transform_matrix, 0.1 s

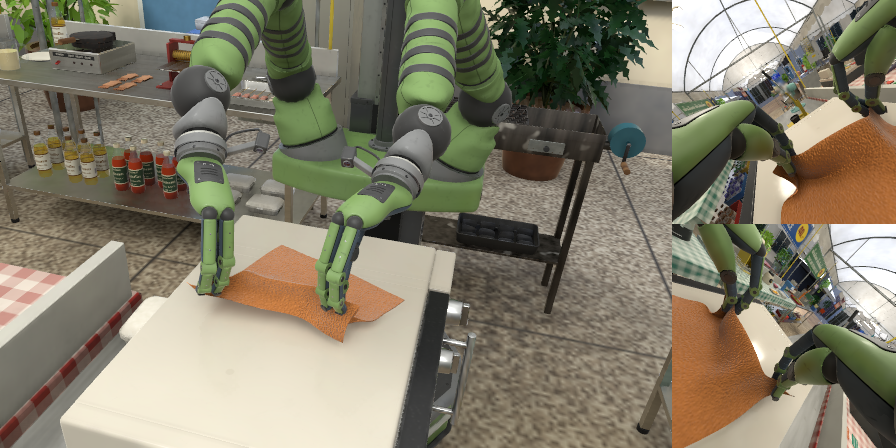R 869 -68 308, 30 0 -95, 81 53 26, 1, tips 15 30 146, 25 45 145, 6 46 144. L 865 97 318, 45 -10 -89, -87 18 -46, 0, tips 14 -31 146, 24 -46 145, 6 -46 144. Camera 1397 217 722, -85 -20 -48, -26 97 5
right matrix: -0.506 0.808 0.302 0.869 0.848 0.530 0.003 -0.068 -0.158 0.258 -0.953 0.308; gripper: 0.001; thumb: 0.015 0.030 0.146; index: 0.025 0.045 0.145; middle: 0.006 0.046 0.144
left matrix: -0.207 -0.869 0.449 0.865 -0.978 0.179 -0.104 0.097 0.010 -0.461 -0.887 0.318; gripper: 0.000; thumb: 0.014 -0.031 0.146; index: 0.024 -0.046 0.145; middle: 0.006 -0.046 0.144

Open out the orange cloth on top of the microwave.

right matrix: -0.492 0.800 0.344 0.872 0.852 0.524 -0.002 -0.070 -0.182 0.292 -0.939 0.308; gripper: 0.000; thumb: 0.016 0.044 0.145; index: 0.021 0.036 0.140; middle: 0.006 0.041 0.141
left matrix: -0.221 -0.831 0.511 0.875 -0.975 0.190 -0.114 0.096 -0.002 -0.524 -0.852 0.318; thumb: 0.016 -0.044 0.145; index: 0.021 -0.036 0.141; middle: 0.006 -0.041 0.142
